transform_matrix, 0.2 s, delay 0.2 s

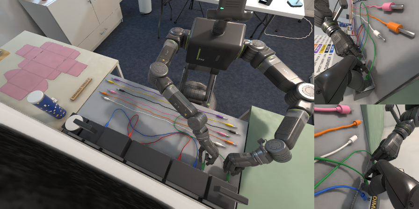R 715 94 35, 66 -8 -74, 11 99 0, 8, tips 15 31 124, 15 64 125, 6 43 70, -10 40 63, -22 40 56. L 725 214 36, 67 -7 -74, 11 99 0, 7, tips 15 -31 124, 15 -64 126, 7 -42 71, -10 -40 64, -22 -39 58. Base. Camera 870 -75 789, -46 -18 -87, -31 95 -3
right matrix: -0.739 0.113 0.664 0.715 0.083 0.994 -0.077 0.094 -0.668 -0.002 -0.744 0.035; gripper: 0.008; thumb: 0.015 0.031 0.124; index: 0.015 0.064 0.125; middle: 0.006 0.043 0.070; ring: -0.010 0.040 0.063; little: -0.022 0.040 0.056
left matrix: -0.738 0.109 0.666 0.725 0.082 0.994 -0.072 0.214 -0.669 0.002 -0.743 0.036; gripper: 0.007; thumb: 0.015 -0.031 0.124; index: 0.015 -0.064 0.126; middle: 0.007 -0.042 0.071; ring: -0.010 -0.040 0.064; little: -0.022 -0.039 0.058
base: 0.000 0.000 0.000

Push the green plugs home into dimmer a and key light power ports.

right matrix: -0.740 0.113 0.663 0.715 0.082 0.994 -0.077 0.094 -0.668 -0.002 -0.744 0.035; gripper: 0.009; thumb: 0.015 0.030 0.125; index: 0.015 0.063 0.125; middle: 0.006 0.044 0.073; ring: -0.010 0.041 0.066; little: -0.021 0.039 0.060
left matrix: -0.739 0.110 0.665 0.724 0.083 0.994 -0.073 0.212 -0.669 0.001 -0.743 0.034; gripper: 0.008; middle: 0.006 -0.043 0.073; ring: -0.010 -0.040 0.066; little: -0.021 -0.039 0.059
